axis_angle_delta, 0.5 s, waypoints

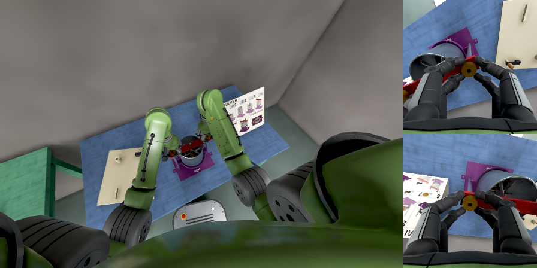R 441 -118 268, 0 0 -100, -43 90 0, 17, tips 19 -16 147, 18 16 146, -18 16 147, -18 -16 147. L 393 65 268, 0 0 -100, 19 98 0, 17, tips 18 16 147, 18 -16 147, -18 -16 146, -18 16 147. Base. Camera 98 -14 895, 50 -11 -86, -21 -98 0

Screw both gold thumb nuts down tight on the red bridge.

right position: 0.0 0.0 0.0; rotation: 0.00 0.00 1.00 67.3; gripper: 1.7; index: 0.0 0.0 0.1; middle: 0.0 0.0 0.0; ring: 0.0 0.0 0.0
left position: 0.0 0.0 0.0; rotation: 0.00 0.00 1.00 67.3; gripper: 1.7; thumb: 0.0 0.0 0.0; index: 0.0 0.0 0.0; middle: 0.0 -0.1 0.0; ring: 0.0 0.0 0.0
base: 0.0 0.0 0.0
